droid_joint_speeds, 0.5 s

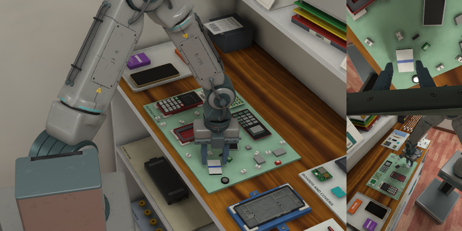R joints 45 35 -23 124 31 26 -84, 236 -372 43, 0 0 -100, -14 -99 0, 42. Torso joints 566. Base. Camera -817 -54 1094, 76 -15 -64, -19 -98 0

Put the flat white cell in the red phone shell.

[0.05, 0.05, 0.05, -0.02, 0.03, -0.04, -0.04, 0.61, 0.000, 0.000, 0.000, 0.000]
